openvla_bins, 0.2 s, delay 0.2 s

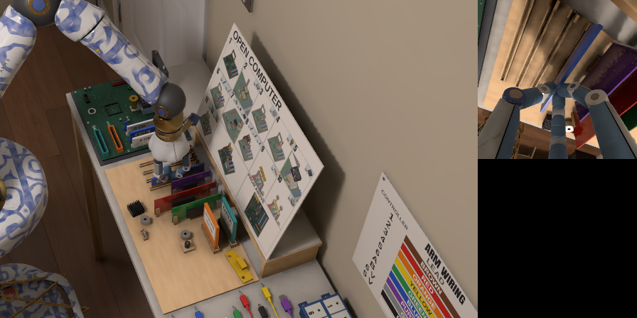R -162 35 1826, -6 62 78, 40 73 -55, 0, tips 0 -9 146, 5 5 145, -5 5 145. Base. Camera 1516, 6 -62 -78

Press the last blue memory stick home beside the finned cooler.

126 101 109 128 128 128 84 128 128 128 128 128 128 128 128 128 128 128 128
